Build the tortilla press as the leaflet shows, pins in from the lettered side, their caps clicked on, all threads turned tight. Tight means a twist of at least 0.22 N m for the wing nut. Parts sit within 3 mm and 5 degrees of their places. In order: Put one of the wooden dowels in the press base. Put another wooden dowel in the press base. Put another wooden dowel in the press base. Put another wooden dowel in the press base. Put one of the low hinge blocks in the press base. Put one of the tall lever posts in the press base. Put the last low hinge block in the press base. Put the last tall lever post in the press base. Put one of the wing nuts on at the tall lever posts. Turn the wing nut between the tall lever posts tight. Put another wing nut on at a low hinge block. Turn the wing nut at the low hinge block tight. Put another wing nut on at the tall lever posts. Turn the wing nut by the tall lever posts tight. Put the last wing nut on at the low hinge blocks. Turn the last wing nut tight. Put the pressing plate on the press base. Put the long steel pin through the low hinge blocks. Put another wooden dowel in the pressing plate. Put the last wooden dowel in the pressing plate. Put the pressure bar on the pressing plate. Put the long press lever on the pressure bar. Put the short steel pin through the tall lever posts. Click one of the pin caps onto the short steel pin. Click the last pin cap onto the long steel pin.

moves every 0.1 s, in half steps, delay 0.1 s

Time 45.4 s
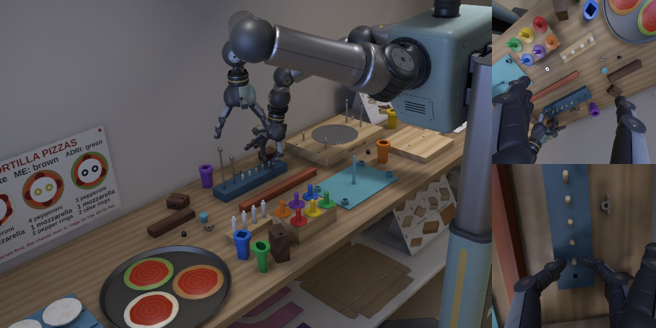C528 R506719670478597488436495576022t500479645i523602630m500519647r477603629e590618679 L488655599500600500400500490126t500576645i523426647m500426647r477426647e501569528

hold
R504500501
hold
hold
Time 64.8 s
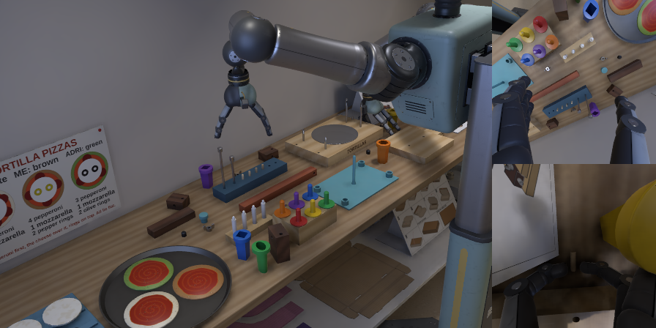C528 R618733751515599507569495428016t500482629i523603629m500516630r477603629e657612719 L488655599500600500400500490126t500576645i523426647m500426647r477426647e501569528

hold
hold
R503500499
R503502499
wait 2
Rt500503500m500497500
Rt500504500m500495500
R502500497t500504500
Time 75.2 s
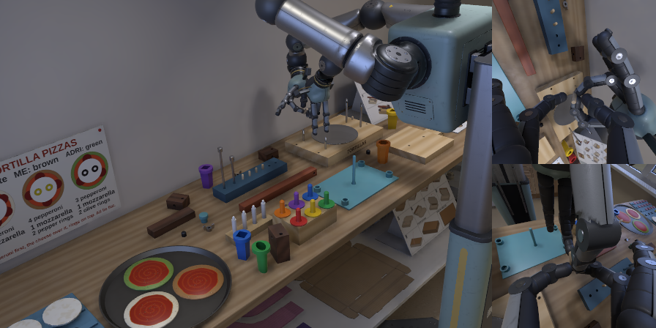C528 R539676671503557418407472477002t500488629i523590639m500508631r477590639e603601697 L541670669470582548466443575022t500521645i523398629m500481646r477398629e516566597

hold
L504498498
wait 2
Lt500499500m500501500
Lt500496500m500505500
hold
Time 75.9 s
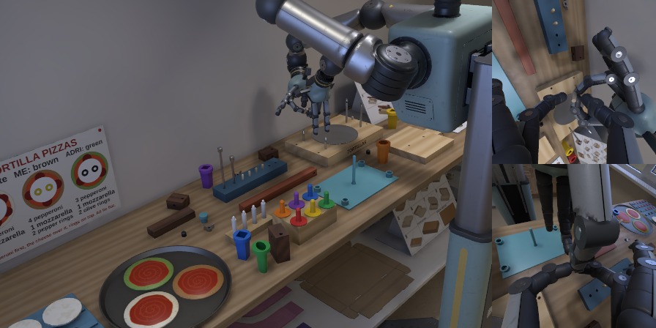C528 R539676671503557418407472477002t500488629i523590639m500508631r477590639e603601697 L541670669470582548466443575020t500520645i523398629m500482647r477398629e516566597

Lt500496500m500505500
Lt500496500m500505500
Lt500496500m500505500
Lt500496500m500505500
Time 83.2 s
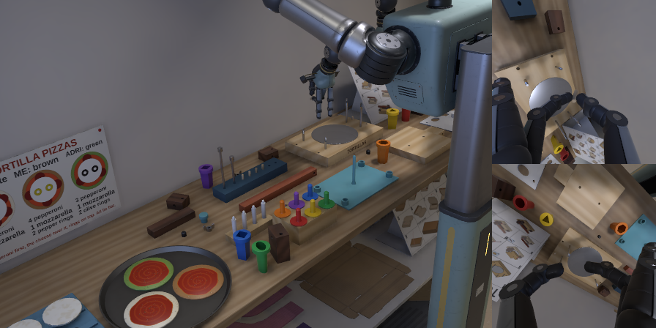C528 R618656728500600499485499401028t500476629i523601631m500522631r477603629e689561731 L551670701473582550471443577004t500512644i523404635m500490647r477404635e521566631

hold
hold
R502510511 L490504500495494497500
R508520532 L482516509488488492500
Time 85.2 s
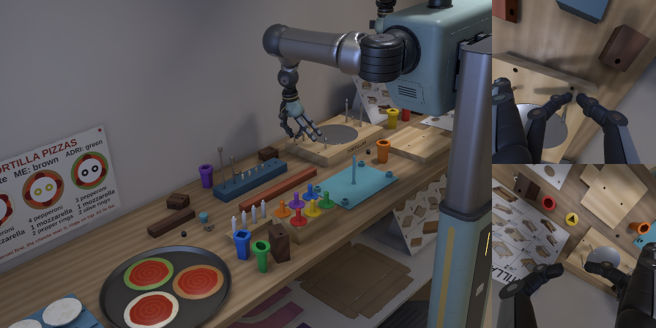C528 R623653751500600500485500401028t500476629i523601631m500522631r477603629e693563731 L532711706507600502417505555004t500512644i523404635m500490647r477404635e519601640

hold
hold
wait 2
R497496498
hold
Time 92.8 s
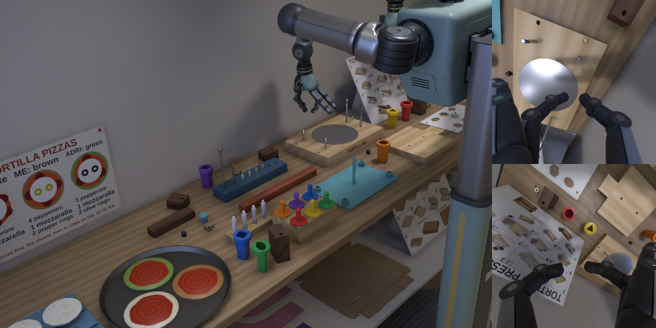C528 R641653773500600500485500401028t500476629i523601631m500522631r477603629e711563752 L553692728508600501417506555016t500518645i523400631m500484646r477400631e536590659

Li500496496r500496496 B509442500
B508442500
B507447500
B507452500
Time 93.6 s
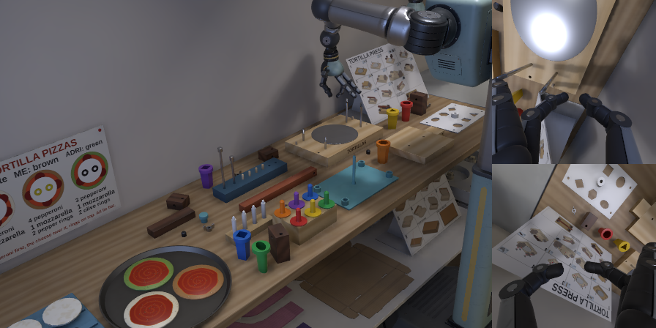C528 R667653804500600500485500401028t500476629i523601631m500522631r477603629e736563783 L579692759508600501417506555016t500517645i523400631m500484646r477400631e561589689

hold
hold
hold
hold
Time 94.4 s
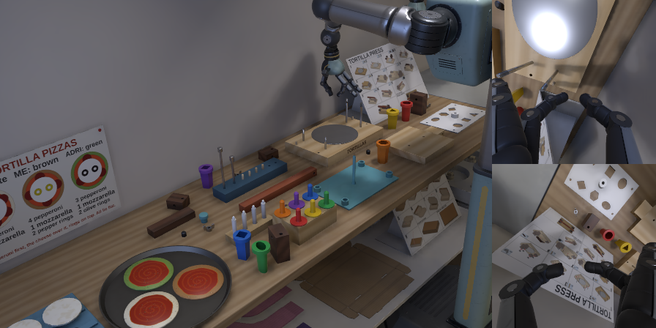C528 R668653804500600500485500401028t500476629i523601631m500522631r477603629e737563783 L577689756508600501417506555020t500519645i523400631m500482646r477400631e560587686

L436496420496498502500
L430508414496498502500
L432512415496498502500
L432514415495498504500e469496443
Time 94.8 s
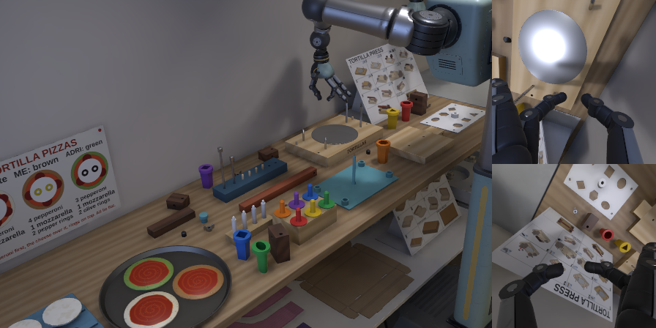C528 R667652804500600500485500401028t500476629i523601631m500522631r477603629e737563783 L562690739506600498416506553022t500520645i523400631m500481646r477400631e550586672

L433514416495500504500e474496446
L433514416495498504500e475500444
L432516415495498504500e478504447
L430518414496498502500e477516441
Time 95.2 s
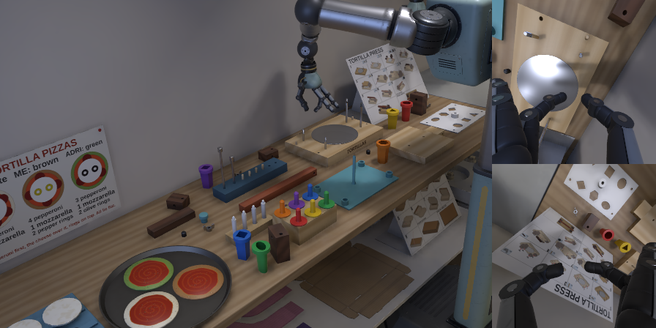C528 R667653804500600500485500401028t500476629i523601631m500522631r477603629e737563783 L547694721503600495415506552022t500520645i523400631m500481646r477400631e544585659

L431518417496498502500e478524439
L431520417495498504500e482524444
L432520415495498504500e488514451
L433518416495498504500e491510453
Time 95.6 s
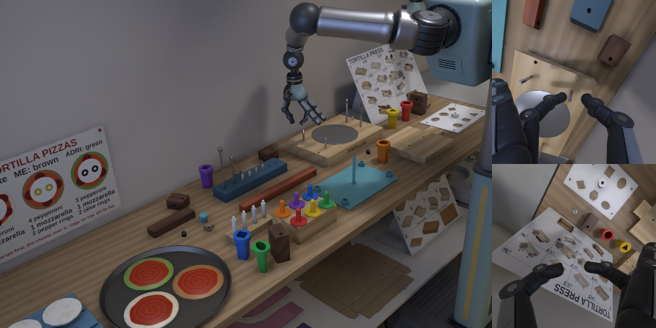C528 R667652804500600500485500401028t500476629i523601631m500522631r477603629e737563783 L531698703502600492414506551022t500520645i523400631m500481646r477400631e540589645

L434518419495498504500e491526453
L432520418495498504500
L432522415495498504500
L432522418495498504500
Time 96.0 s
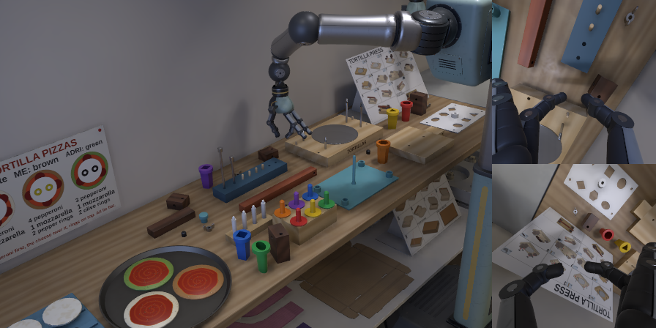C528 R667652804500600500485500401028t500476629i523601631m500522631r477603629e737563783 L516703685500599488413506550022t500520645i523400631m500481646r477400631e538593633

L434524419495498504500e497526464
L437528421
L443532428496500502500
L460532449498500503500e500532490
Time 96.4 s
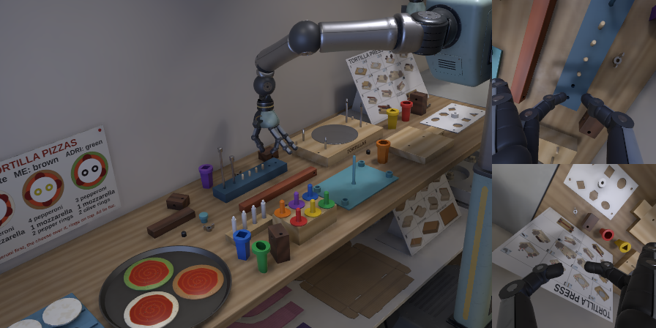C528 R667652804500600500485500401028t500476629i523601631m500522631r477603629e737563783 L502709669498599485413506549022t500520645i523400631m500481646r477400631e538599626

L481528475e501530496
L495520489
L501508498
hold
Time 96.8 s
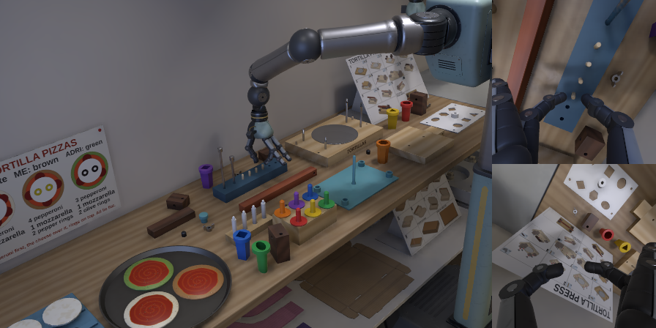C528 R667652804500600500485500401028t500476629i523601631m500522631r477603629e737563783 L499714665498599485413505549022t500520645i523400631m500481646r477400631e538603625

L503500499
L503500499
hold
hold
L505508503500498500500
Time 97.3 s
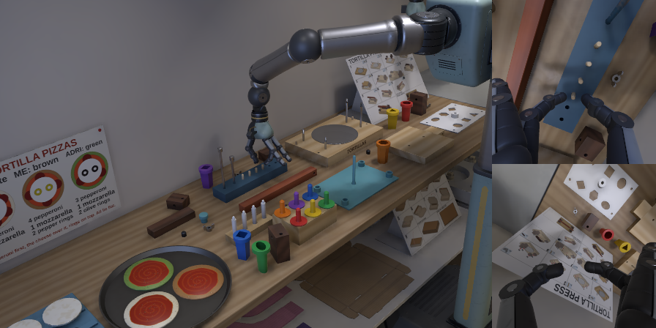C528 R667652804500600500485500401028t500476629i523601631m500522631r477603629e737563783 L499714665497599485413505549022t500520645i523400631m500481646r477400631e538603625

R503498499 L510518507500496500500
L508520506
L504514501
L501510498
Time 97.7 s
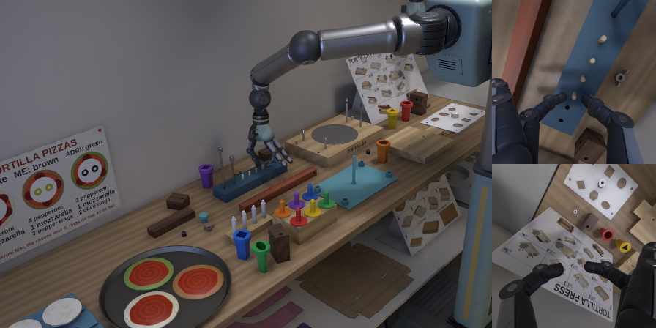C528 R667652804500600500485500401028t500476629i523601631m500522631r477603629e737563783 L500718666498599485412505547022t500520645i523400631m500481646r477400631e538605627

L501506498
hold
hold
hold
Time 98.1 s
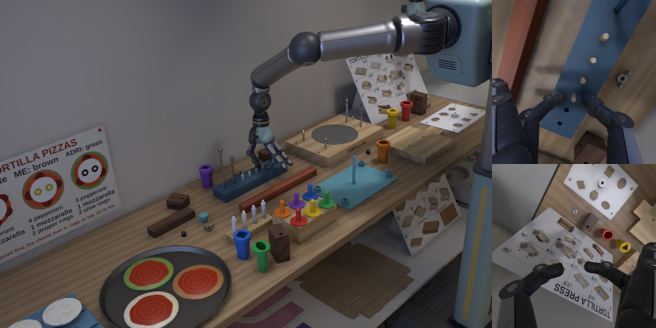C528 R667652804500600500485500401028t500476629i523601631m500522631r477603629e737563783 L500719666498599485412505547022t500521645i523400631m500481646r477400631e538605628

hold
hold
Lt500501501
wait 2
Lt500497500i500497498m500503500r500497498
Lt500495500m500505500
Lt500495500
Lt500495500m500505500
Lt500495500m500505500
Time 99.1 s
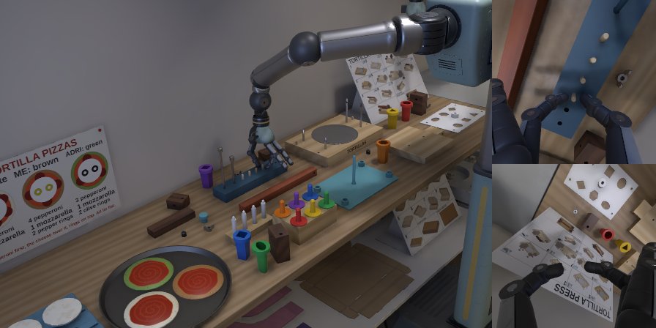C528 R667652804500600500485500401028t500476629i523601631m500522631r477603629e737563783 L500719667498599485412505547014t500517645i523398629m500485646r477398629e538605628

Lt500495500m500505500
Lt500495500m500505500
Lt500495500m500505500
Lt500498499m500503498
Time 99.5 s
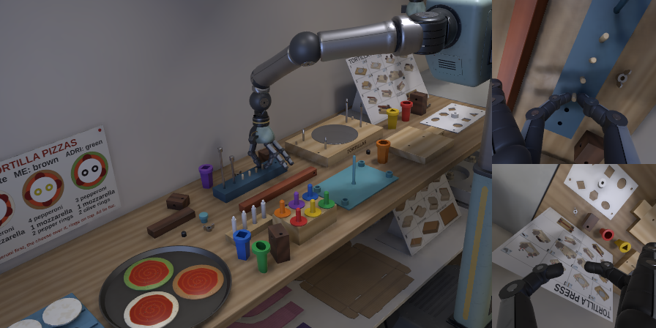C528 R667652804500600500485500401028t500476629i523601631m500522631r477603629e737563783 L500719666498599485412505547006t500513645i523397629m500489647r477397629e538605628

Lt500495498i500504504m500508496r500504504
Lt500494497i500506505m500510495r500506505
Lt500493497i500506505m500510496r500506505
Li500506505r500506505
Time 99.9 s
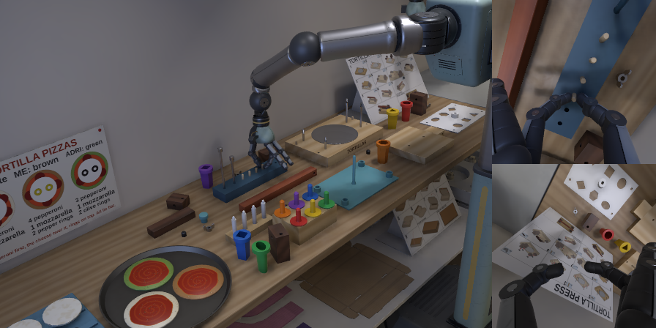C528 R667652804500600500485500401028t500476629i523601631m500522631r477603629e737563783 L500719666498599485412505547004t500512645i523402633m500490646r477402633e538605628

Li500506505m500510496r500506505
Lt500494498i500507505r500507505
hold
L503496499
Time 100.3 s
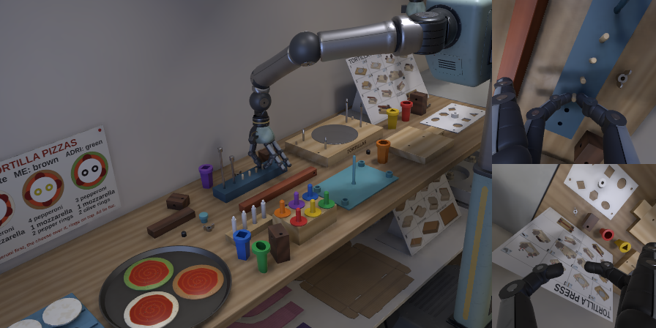C528 R667652804500600500485500401028t500476629i523601631m500522631r477603629e737563783 L500719666498599485412505547004t500511645i523410639m500490646r477410639e538605628

L503490499i500505503r500504503
L501480498t500495498m500509497r500505503
L501472498t500497499i500503501m500506498r500501501
L501474498i500499499m500505498r500496497
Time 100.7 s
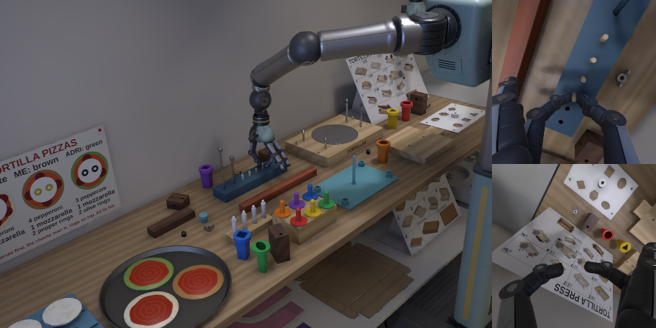C528 R667652804500600500485500401028t500476629i523601631m500522631r477603629e737563783 L500717666498599485412505547004t500511645i523414641m500490647r477414642e538604626

L503482499
L503490499i500497498r500494496
L500494500
L501496498i500497498r500493495
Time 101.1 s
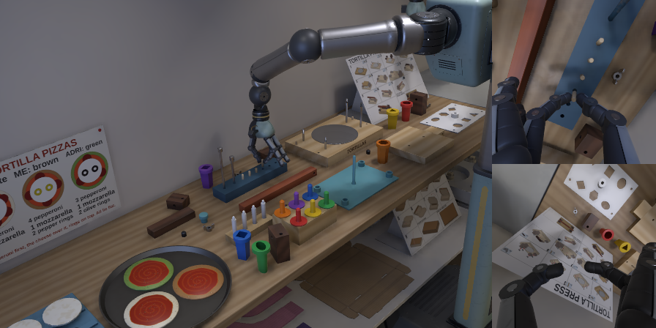C528 R667652804500600500485500401028t500476629i523601631m500522631r477603629e737563783 L500714666498599485412505547004t500512645i523412640m500490647r477410640e538603626

hold
hold
hold
L513478506
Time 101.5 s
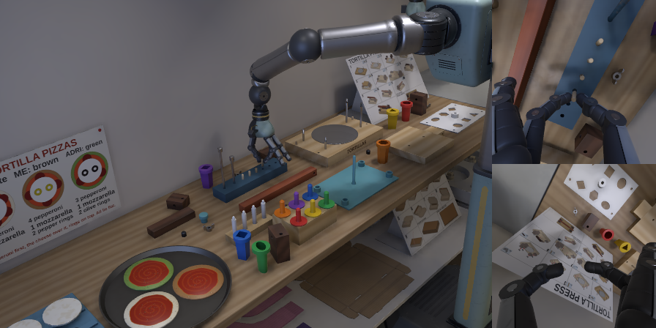C528 R667652804500600500485500401028t500476629i523601631m500522631r477603629e737563783 L500713666498599485412505547004t500512645i523410638m500490647r477406636e538603625

L525458517
L550450534500504500500
L572454547500508500500
L581458555500512500500
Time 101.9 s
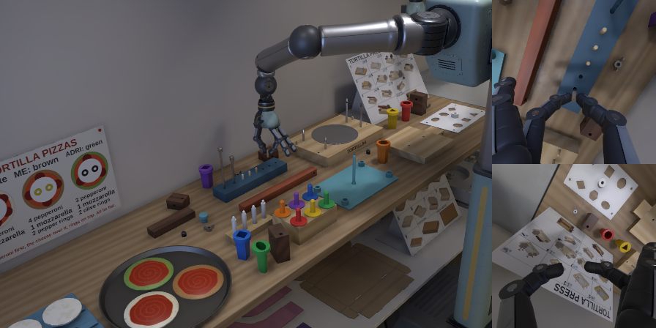C528 R667652804500600500485500401028t500476629i523601631m500522631r477603629e737563783 L512703675497599486414505551004t500512645i523410638m500490647r477405636e538599624

L583462559499512497500e499478533
L585466560499512497500
L585468560500514500500e502472547
L586470558500514500500e503470553
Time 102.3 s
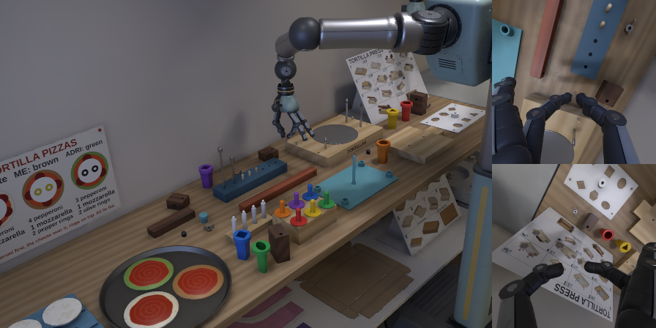C528 R667653804500600500485500401028t500476629i523601631m500522631r477603629e737563783 L528697686496599486419505558004t500512645i523410638m500490647r477405636e538593631

L586468558501512498500e505472557
L586470558501512498500e511460566
L584472557501514498500e515464571
L584472557501514498500e516476569
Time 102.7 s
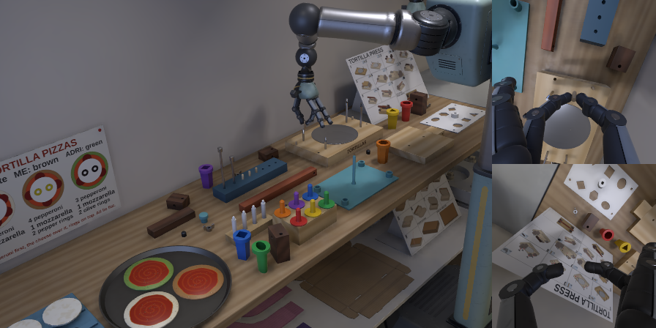C528 R667652804500600500485500401028t500476629i523601631m500522631r477603629e737563783 L546691699494599487425505566004t500512645i523410638m500490647r477405636e541586644

L586474558501512498500e522474575
L586474558500512500500e531466583
L586474558500514500500e533472580
L584478557499514497500e533486576
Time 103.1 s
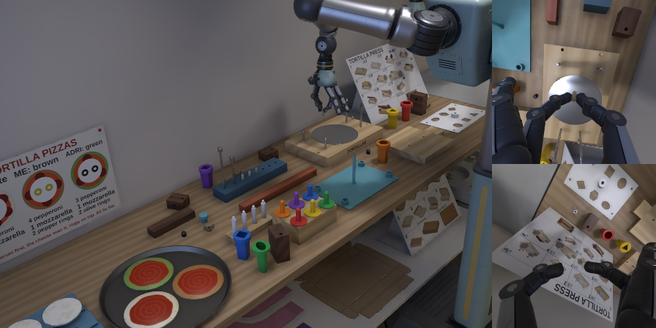C528 R667652804500600500485500401028t500476629i523601631m500522631r477603629e737563783 L565685712493599487432505573004t500512645i523410638m500490647r477405636e546579661

L586480558501512498500e538486576
L586482558501512498500e552472581
L586484558501514498500e557474580
L586490558501514498500e558494578
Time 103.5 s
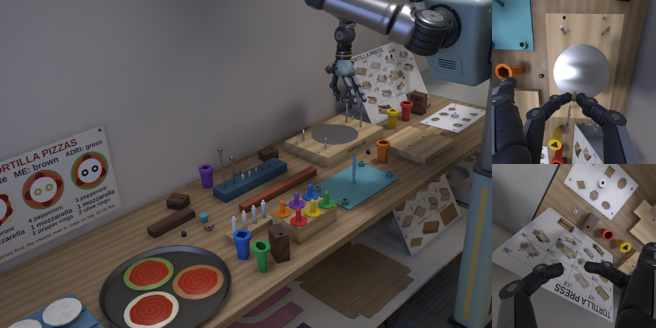C528 R667652804500600500485500401028t500476629i523601631m500522631r477603629e737563783 L586681727492599488440505580004t500512645i523410638m500490647r477405636e557574677

L588496559501512498500e558506575
L583510556501512498500e560514572
L578524555503512499500
L566550545503514499500
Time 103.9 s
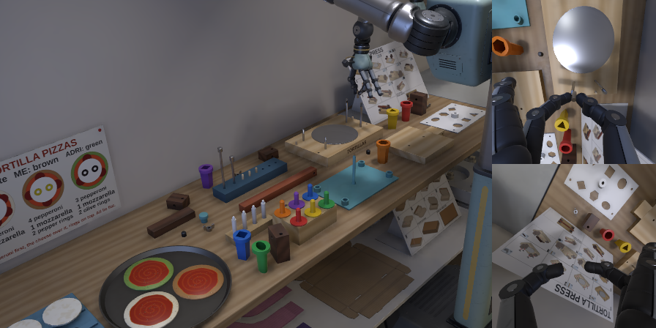C528 R667653804500600500485500401028t500476629i523601631m500522631r477603629e737563783 L602684739492599489447505585004t500512645i523410638m500490647r477405636e570577693

L551572532500512500500
L529590517500510500500
L514596507m500507497
L503578499503504499500t500496498i500502501m500508497
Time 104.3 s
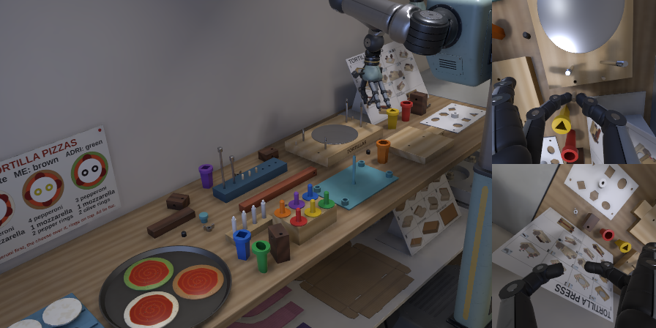C528 R667653804500600500485500401028t500476629i523601631m500522631r477603629e737563783 L610702744491599489453506588004t500512645i523410638m500490647r477405636e578590703

L499554497t500495498i500503502r500501501
L498530496t500496498i500504503
L501512496t500497499i500502501m500505498
L501504496i500499499r500499499
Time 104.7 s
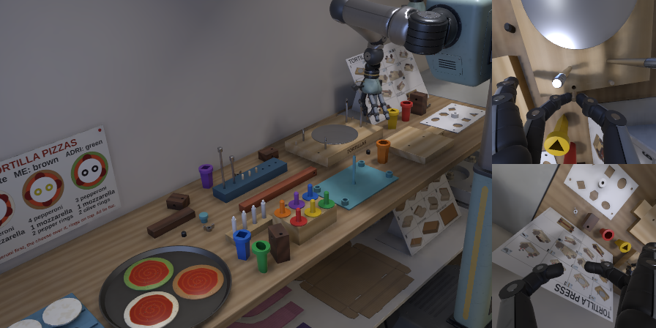C528 R667652804500600500485500401028t500476629i523601631m500522631r477603629e737563783 L610711744492599490454505589004t500512645i523413641m500490646r477406637e578596704

L499500497
Li500497498r500498498
Lr500501500
hold
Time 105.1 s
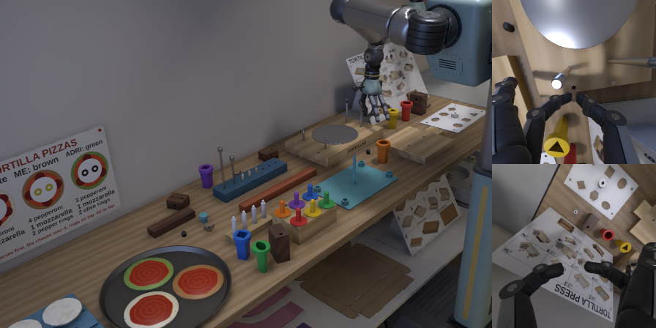C528 R667652804500600500485500401028t500476629i523601631m500522631r477603629e737563783 L610711744491599490454505589004t500512645i523410638m500490647r477409637e578596704

Li500499499r500504502
hold
hold
hold
L498498496
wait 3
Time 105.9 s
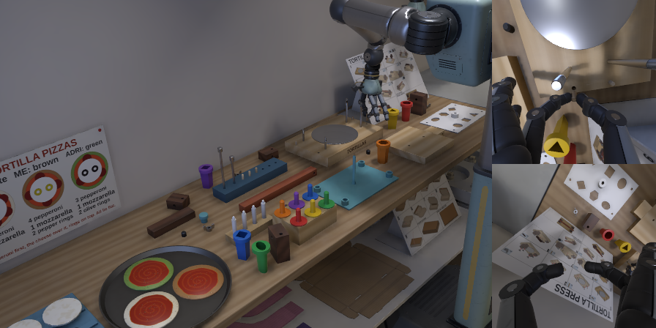C528 R667652804500600500485500401028t500476629i523601631m500522631r477603629e737563783 L609711744491599490454505589004t500512645i523410638m500490647r477410638e578596704

L497504493
L495510489500498500500
L494510491
L497506493501500498500
L499504494
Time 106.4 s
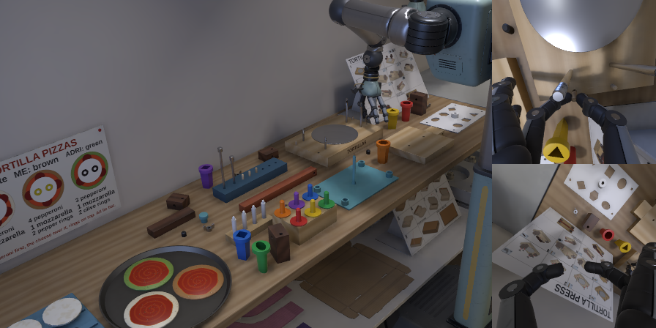C528 R667652804500600500485500401028t500476629i523601631m500522631r477603629e737563783 L608713743492599490454505588004t500512645i523410638m500490647r477410638e577597703

hold
hold
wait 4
L501500498
L503502499
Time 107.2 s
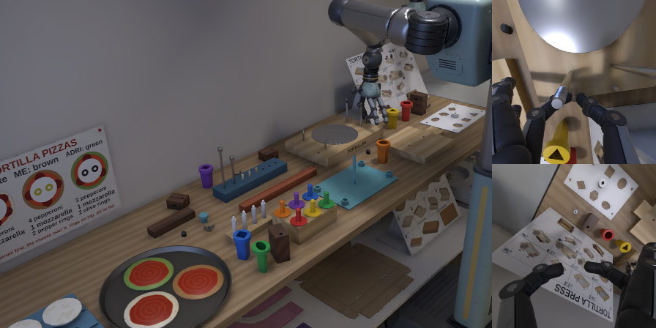C528 R667652804500600500485500401028t500476629i523601631m500522631r477603629e737563783 L608713743492599490454505589004t500512645i523410638m500490647r477410638e577597703

L504502501
L503502499
L501502498
L499502497
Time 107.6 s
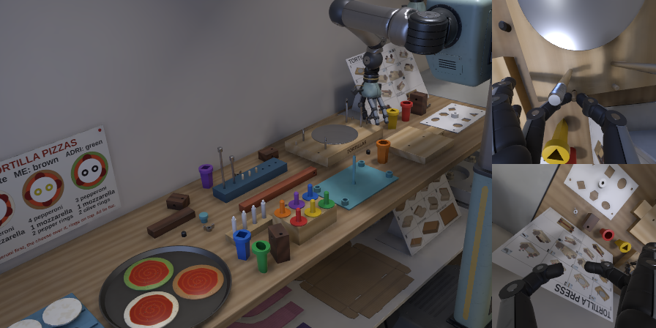C528 R667652804500600500485500401028t500476629i523601631m500522631r477603629e737563783 L609714743492599490454505589004t500512645i523410638m500490647r477410638e578598703

L499504497
L499506497
hold
Li500499500r500499500
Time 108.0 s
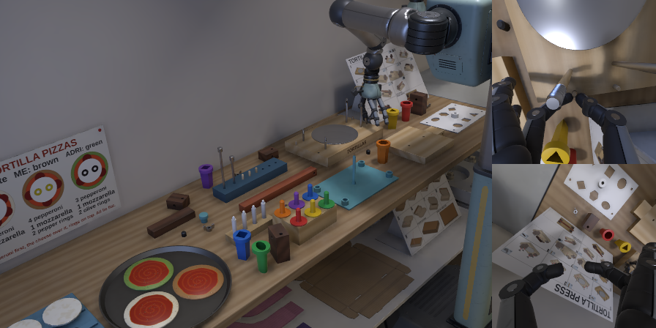C528 R667652804500600500485500401028t500476629i523601631m500522631r477603629e737563783 L609715743492599490454505589000t500510644i523410638m500494645r477410638e578599704

Lt500498499i500500501m500503499r500500501
Lt500498501i500488491m500500502r500488491
Lt500496501m500502502
L499502497m500502501
